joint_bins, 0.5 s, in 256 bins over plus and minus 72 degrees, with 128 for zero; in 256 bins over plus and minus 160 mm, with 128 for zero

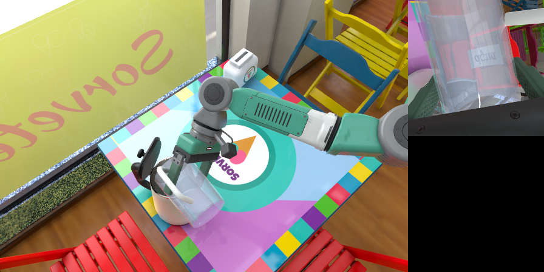R joints -14 66 89 81 -19 -86 15, 639 -211 1035, 69 24 -68, 71 -3 70, 95. Torso joints 288. Base. Camera 755 38 1677, -31 -43 -85, -77 64 -4

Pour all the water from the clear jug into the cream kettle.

138 132 131 119 129 119 134 190 128 128 128 128
